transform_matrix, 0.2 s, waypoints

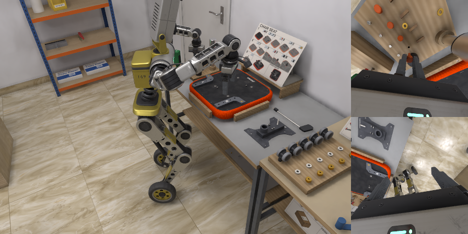R 392 -360 401, 0 0 -100, -38 -93 0, 110. L 249 441 118, 0 1 -100, 94 -33 0, 16. Base. Camera 245 -1496 1127, -8 78 -62, 100 4 -7
right matrix: 0.925 -0.379 0.002 0.392 -0.379 -0.925 0.003 -0.360 0.000 -0.004 -1.000 0.401; gripper: 0.110
left matrix: 0.331 0.944 0.003 0.249 0.944 -0.331 0.005 0.441 0.006 0.001 -1.000 0.118; gripper: 0.016
base: 0.000 0.000 0.000

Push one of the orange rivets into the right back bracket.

right matrix: 0.925 -0.379 0.001 0.392 -0.379 -0.925 0.004 -0.360 0.000 -0.004 -1.000 0.401
left matrix: 0.333 0.943 -0.002 0.261 0.943 -0.333 0.004 0.412 0.003 -0.003 -1.000 0.147; gripper: 0.000
